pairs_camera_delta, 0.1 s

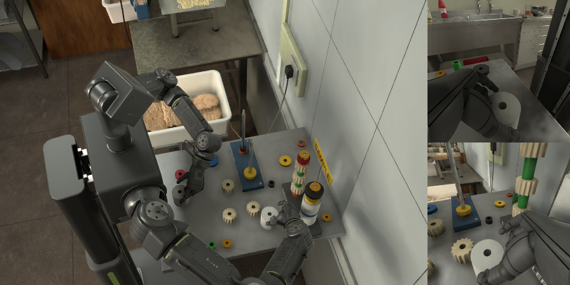R 198 231 1548, -51 20 84, 51 -71 49, 47, tips 13 -1 104, 13 79 105, 5 37 62, -8 34 55, -18 32 50. L -115 169 1633, -59 55 59, -16 -80 58, 47, tips 13 1 104, 12 -79 105, 5 -37 62, -8 -34 55, -18 -33 50. Base. Camera 1476, -4 -59 -81

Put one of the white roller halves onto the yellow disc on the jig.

R: position x=+0 y=+0 z=+0 thumb thumb_x=+0 thumb_y=+0 thumb_z=+0 index index_x=+0 index_y=+0 index_z=+0 middle middle_x=+0 middle_y=+0 middle_z=+0 ring ring_x=+0 ring_y=+0 ring_z=+0 little little_x=+0 little_y=+0 little_z=+0 | L: position x=+0 y=+0 z=+1 grip=-1 thumb thumb_x=-1 thumb_y=-2 thumb_z=+0 index index_x=+0 index_y=+2 index_z=+0 middle middle_x=+0 middle_y=+0 middle_z=+0 ring ring_x=+0 ring_y=+0 ring_z=+0 little little_x=+1 little_y=+0 little_z=-1
